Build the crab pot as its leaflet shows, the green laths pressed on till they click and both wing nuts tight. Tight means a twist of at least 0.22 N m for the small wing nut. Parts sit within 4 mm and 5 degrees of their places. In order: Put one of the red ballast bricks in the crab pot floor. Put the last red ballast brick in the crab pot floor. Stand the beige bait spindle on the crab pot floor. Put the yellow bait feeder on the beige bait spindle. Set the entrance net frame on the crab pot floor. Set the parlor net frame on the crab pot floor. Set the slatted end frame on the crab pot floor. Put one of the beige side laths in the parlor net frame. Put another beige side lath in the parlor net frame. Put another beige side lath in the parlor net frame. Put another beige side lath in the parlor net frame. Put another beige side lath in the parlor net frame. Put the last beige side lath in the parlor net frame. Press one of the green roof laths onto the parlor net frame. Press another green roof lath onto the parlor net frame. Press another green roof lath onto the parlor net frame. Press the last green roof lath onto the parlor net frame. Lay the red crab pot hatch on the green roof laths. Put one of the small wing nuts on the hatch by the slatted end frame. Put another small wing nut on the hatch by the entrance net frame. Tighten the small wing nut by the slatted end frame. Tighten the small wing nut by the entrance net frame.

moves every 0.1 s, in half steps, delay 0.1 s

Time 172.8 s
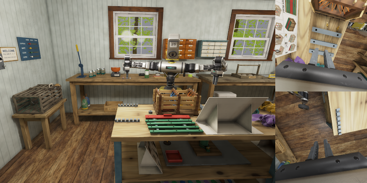C516 R477578645500600500504500400019e476547714 L681576582499600500496500600019e722544637

hold
hold
hold
B500500503
B500500508
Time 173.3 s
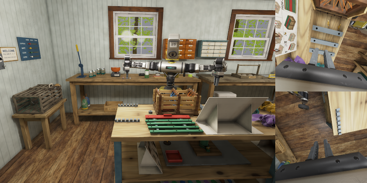C516 R477578645500600500504500400019e476547713 L683578581500600500496500600019e722545638

B500500514
B500500520
B500500526
L501500501 B500500531
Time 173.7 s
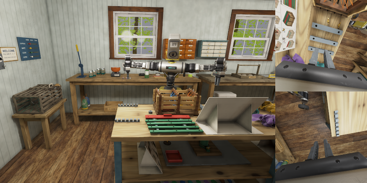C516 R479578640500600500508500400019e475547708 L687578585500600500492500600019e725545642

R501500499 B500500536
B500500541
B500500546
B500500551
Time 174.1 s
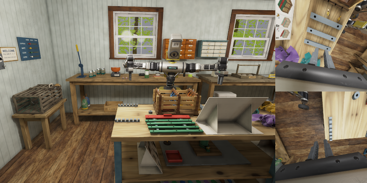C516 R488578624500600500521500402019e475547689 L701578596500600500480500598019e732545660

B500500555
B500500559
R501500499 L501500501 B500500563
B500500567
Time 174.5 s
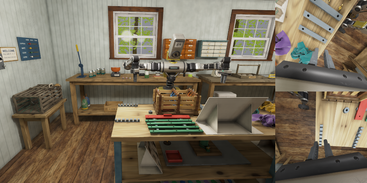C516 R501578607500600500535500406019e478547672 L716578611500600500465500594019e736545677

B500500571
B500500574
B500500576
B500500578
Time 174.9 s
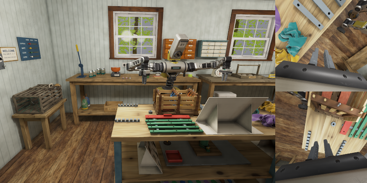C516 R523578586500600500555500416019e487547644 L732578637500600500446500584019e737545706

B500500580
B500500582
B500500583
B500500584
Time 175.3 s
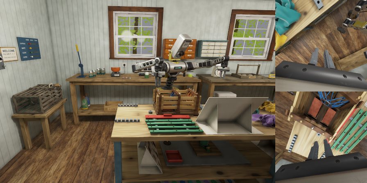C516 R557578568500600500576500434019e509547610 L744578674500600500425500566019e729545746

B500500584
B500500584
B500500584
B500500583
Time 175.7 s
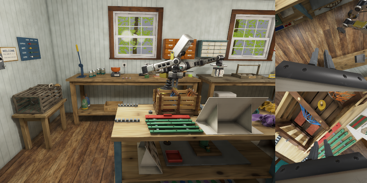C516 R588578560500600500588500453019e529547593 L746578706500600500412500547019e718545769

B500500581
B500500580
B500500578
B500500576
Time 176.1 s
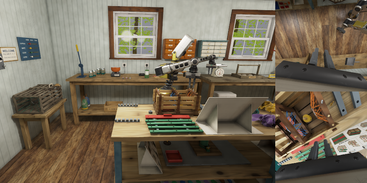C516 R624578560500600500597500477019e558547577 L740578741500600500403500523019e697545794

B500500573
B500500569
B500500566
B500500563
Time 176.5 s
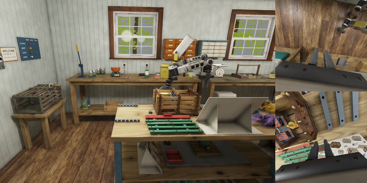C516 R655578568500600500600500499019e586547569 L727578770500600500400500501019e673545812

B500500559
B500500554
R499500499 B500500549
L501500499 B500500545
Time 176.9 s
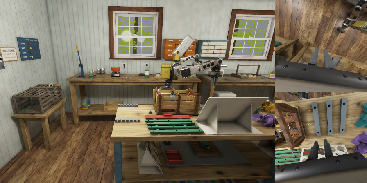C516 R678578579500600500598500518019e610547568 L712578791500600500402500482019e651545822

B500500540
B500500535
B500500529
B500500524
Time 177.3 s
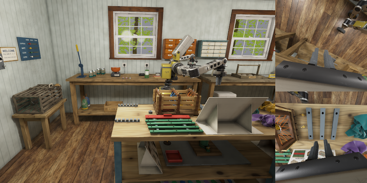C516 R692578589500600500595500530019e627547569 L700578804500600500405500470019e635545827

R499500499 B500500518
L501500499 B500500513
B500500507
B497500502
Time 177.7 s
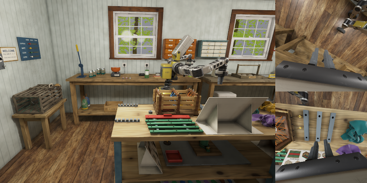C516 R699578594500600500593500536019e634547571 L694578809500600500406500465019e628545829

B488500500
B475500500
B462500500
B451500501
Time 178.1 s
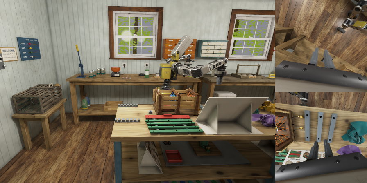C516 R692579594500600500593500536019e625547571 L686578809499600500407500464019e617545828

B444500501
B440500501
B441500500
B445500500
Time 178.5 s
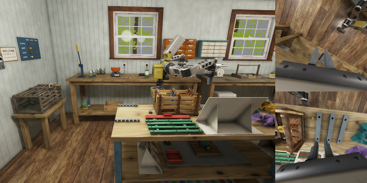C516 R670578593500600500593500536019e606547570 L664578808500600500407500464019e598545828

B452500500
B461500501
B474500501
B488500500
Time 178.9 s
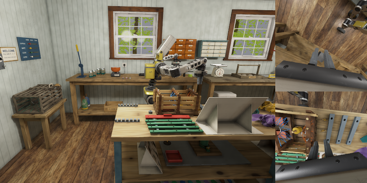C516 R648578593500600500593500536019e584547569 L642578808500600500407500464019e576545827

B498500494
B501500480
R500500497 L501500499 B501500463
R496500496 L500498497 B500500448
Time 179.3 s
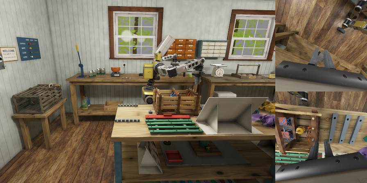C516 R643578591500600500594500534019e578547569 L642578806500600500406500466019e576545827

B499500439
L501500499 B499500436
B500500438
B500500445
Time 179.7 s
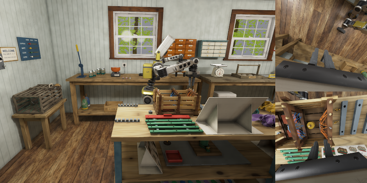C516 R622578576500600500599500517019e555547566 L660578788500600500401500483019e599544820

B500500457
B500500473
hold
R503500503 L499502504
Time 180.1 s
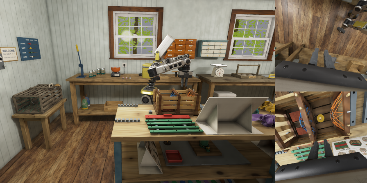C516 R605578568500600500600500503019e537547567 L671578772500600500400500497019e615544813

hold
R500500500 L500500500
hold
hold
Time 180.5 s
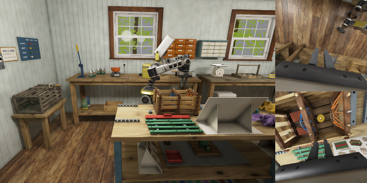C516 R605578568500600500600500503019e537547567 L671578773500600500400500497019e615545813

hold
R494494492500506500500
R488492481500516500500
R480502466500528500500
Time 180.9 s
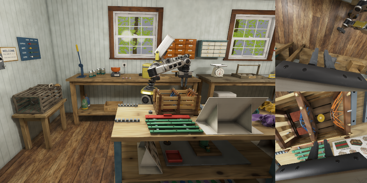C516 R605578567500600500600500502019e537547567 L671578773500600500400500497019e615545813

R471516452500538500527
R463530442500546500500
R460538437500552500500
R460542434500552500500
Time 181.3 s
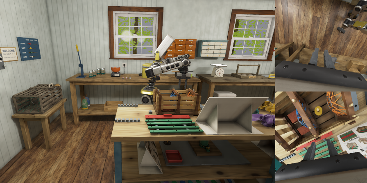C516 R599581557500600500597500474046e531549568 L671578773500600500400500497019e615545813

R461544435500552500500
R460548437499552501500
R460550437499550501500
R462550438499550499500
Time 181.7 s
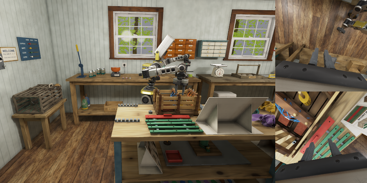C516 R590591543500600500579500438046e525551570 L671578773500600500400500497019e615545813

R462552438499550499500
R462556438500550500500
R462558438500550500500
R463560440500550500500
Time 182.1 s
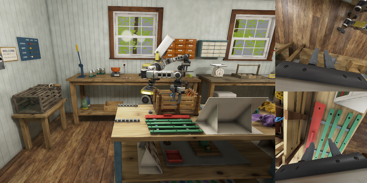C516 R581603529500600501549500413046e522552571 L671578773500600500400500497019e615545813

R464560441499548501500
R469560448497540500500
R475560459499532499500
R486550477499520499500
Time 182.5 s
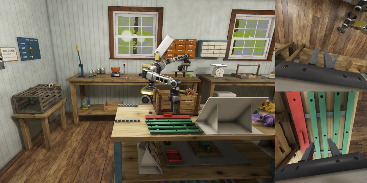C516 R572618516500600500513500401046e526552569 L671578773500600500400500497019e615545813

R495538490
R499520499500502500500
R500506500
hold
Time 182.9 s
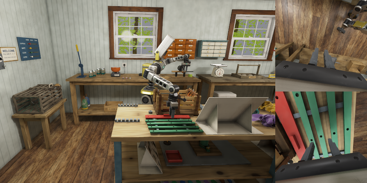C516 R571625514500600500506500400046e528552569 L671578773500600500400500497019e615545813

hold
R501500501
R501502501500500500487
R500518500
R500536500
R501550499
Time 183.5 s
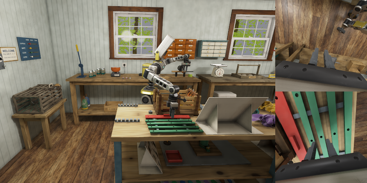C516 R571626514500600500506500400033e529553569 L671578773500600500400500497019e615545813

R501556499
R500550500
R500534500
R500516500
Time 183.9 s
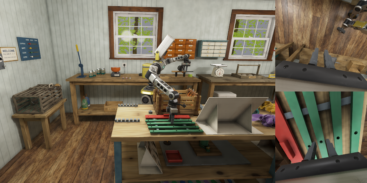C516 R571638513500600500506500400033e533554568 L671578773500600500400500497019e615545813

hold
hold
R500500500500500500467
hold
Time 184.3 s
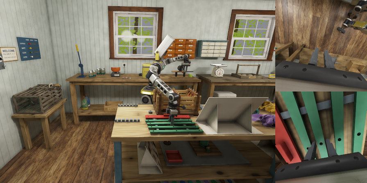C516 R571640513500600500506500400025e534555568 L671578773500600500400500497019e615545813

hold
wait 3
R500484500
R500464500
R501438501
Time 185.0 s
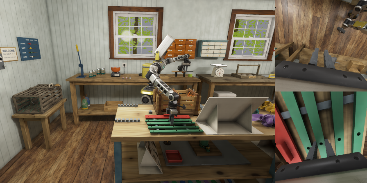C516 R571639513500600500506500400025e533555568 L671578773500600500400500497019e615545813

R503418506
R513406528
R522402553
R532406569
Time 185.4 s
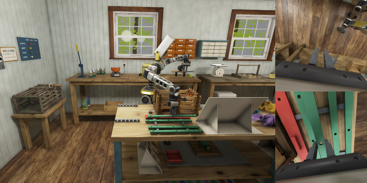C516 R573622516500600500506500400025e526552569 L671578773500600500400500497019e615545813

R537414579
R540420587
R541426591503502500500
R543430596
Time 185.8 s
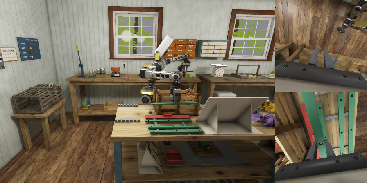C516 R580602533500600499506499400025e519551572 L671578773500600500400500497019e615545813

R545436600
R544446597
R541460589
R532486566
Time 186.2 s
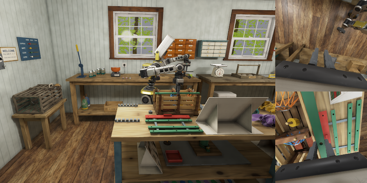C516 R590588553500600500505500400025e521550571 L671578773500600500400500497019e615545813

R522510544
R510522522
R503522508
R501512501500502500500
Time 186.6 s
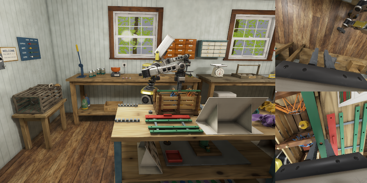C516 R594589564500600500505500400025e524550570 L671578773500600500400500497019e615545813

hold
hold
hold
R501502499
R501504499
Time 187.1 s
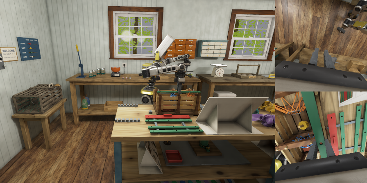C516 R595590564500600500504500400025e524550570 L671578773500600500400500497019e615545813

R501506499
R501508499
R500510500
R500512500
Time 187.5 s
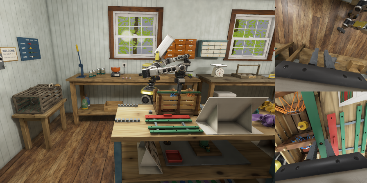C516 R595591563500600500504500400025e525550570 L671578773500600500400500497019e615545813

R500510500
R500508500
hold
R500502500
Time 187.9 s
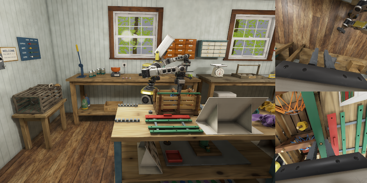C516 R595593563500600500504500400025e524550570 L671578773500600500400500497019e615545813

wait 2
R500506500
R500514500
R500520500
R500524500
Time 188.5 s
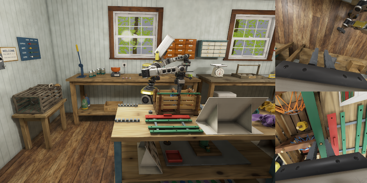C516 R595594563500600500504500400025e524550570 L671578773500600500400500497019e615545813

R500526500
R500522500
R500512500
R500504500501500501510
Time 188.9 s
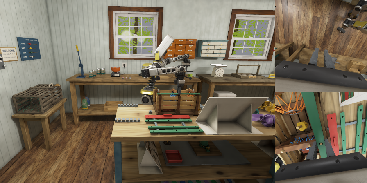C516 R595594563501600500504500400025e524550570 L671578773500600500400500497019e615545813

R500502500501500501507
hold
R500498500
hold
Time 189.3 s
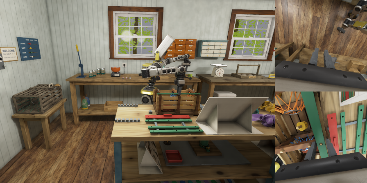C516 R595594563500600500504500400032e524550570 L671578773500600500400500497019e615545813

hold
hold
R500482500
R495466493
